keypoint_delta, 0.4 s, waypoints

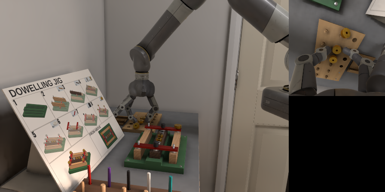R -9 339 1019, 0 100 0, -100 0 -5, 33, tips 0 -29 175, 30 124 157, 0 27 178, -30 121 160. Base. Camera 1243, 0 23 97, 100 -2 0

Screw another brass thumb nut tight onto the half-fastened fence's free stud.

R500500500489500500511500501t500505500i500500500m500495500r500504496 B500500500
